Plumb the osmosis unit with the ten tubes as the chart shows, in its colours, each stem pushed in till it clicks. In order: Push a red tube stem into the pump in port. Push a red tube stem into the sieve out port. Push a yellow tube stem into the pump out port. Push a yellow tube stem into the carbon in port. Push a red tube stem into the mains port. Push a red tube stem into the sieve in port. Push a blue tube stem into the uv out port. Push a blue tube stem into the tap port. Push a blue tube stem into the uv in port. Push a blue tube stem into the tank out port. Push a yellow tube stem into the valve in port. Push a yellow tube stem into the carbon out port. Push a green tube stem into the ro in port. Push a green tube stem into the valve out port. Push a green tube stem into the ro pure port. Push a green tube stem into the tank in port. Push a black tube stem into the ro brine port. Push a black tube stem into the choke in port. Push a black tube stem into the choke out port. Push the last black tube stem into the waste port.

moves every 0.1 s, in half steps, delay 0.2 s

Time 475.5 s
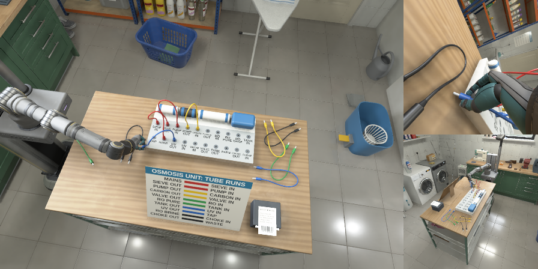C563 R432788383533594496522496597003t513528605i513552606m505536562e343741391

Rt502517493i503483493m500500497
Rt502522490i504478490
Rm500500497
Rt502518492i503481492m500500497
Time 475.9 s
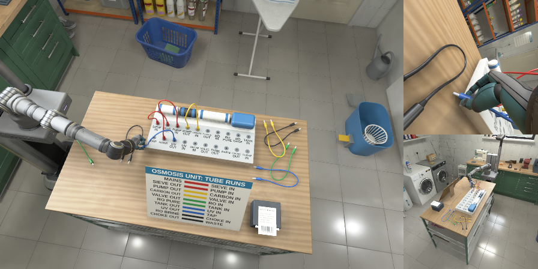C563 R432788383533594496522496597000t513530604i514551605m505537560e343741391

Rt502511496i501487495
Rt501509498i500490497m500500497
Rt501509497i501490497
Rt501508498i501492498
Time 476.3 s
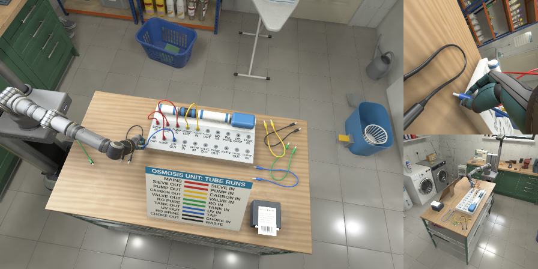C563 R432788383533594496522496597001t513530604i513551605m505537557e343741391

Rt501503499i501497499m500500501
Rt500500499i501500500
Rt500499500i500501500
Rt500498500i500501500
Rt500498500i500502500
